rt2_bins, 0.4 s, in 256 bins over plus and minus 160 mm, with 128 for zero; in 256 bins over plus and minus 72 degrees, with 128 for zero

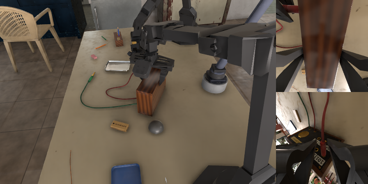R 306 3 82, -11 69 -72, -24 -72 -65, 23. L 269 92 102, 0 -1 -100, -94 33 -1, 61. Camera 266 628 545, 8 -73 -68, -100 -6 -5

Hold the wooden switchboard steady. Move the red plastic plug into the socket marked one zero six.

0 129 127 127 128 128 128 255 128 128 128 128 128 129 70
